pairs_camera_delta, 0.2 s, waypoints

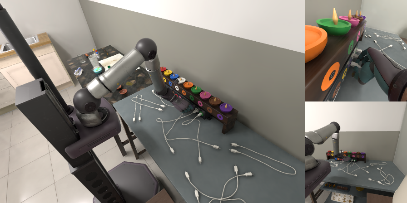R 248 54 1079, 60 50 63, 52 35 -78, 2, tips 17 35 107, 18 58 109, 6 45 63, -10 43 56, -22 41 51. Base. Camera 801, -13 -75 -65

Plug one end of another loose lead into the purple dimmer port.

position x=+5 y=-4 z=+3 rotation rx=+0.5 ry=+1.4 rz=+0.8 grip=-2 thumb thumb_x=+4 thumb_y=+24 thumb_z=-17 index index_x=+6 index_y=-24 index_z=-18 middle middle_x=+0 middle_y=-1 middle_z=+1 ring ring_x=+0 ring_y=+0 ring_z=+0 little little_x=+0 little_y=+0 little_z=+0 | base forward=+0 left=+0 turn_left=+0.0
